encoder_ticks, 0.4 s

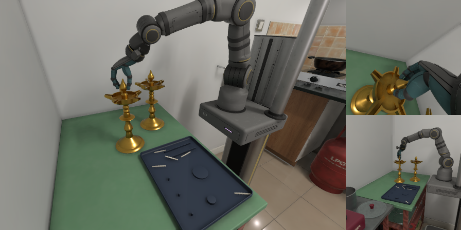R joints -23 19 -33 94 -18 42 49, 552 -95 275, 0 1 -100, 71 -70 0, 28, tips 11 19 105, 17 59 105, 3 60 105. Torso joints 575. Base. Camera 664 483 467, -44 -76 -48, -88 48 4
1785,2259,1671,3118,1845,2523,2606,28,11,19,105,17,59,105,3,60,105,575,0,0,2048

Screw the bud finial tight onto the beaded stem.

1818,2238,1697,3138,1875,2483,2509,34,12,15,105,17,62,105,3,62,105,575,0,0,2048
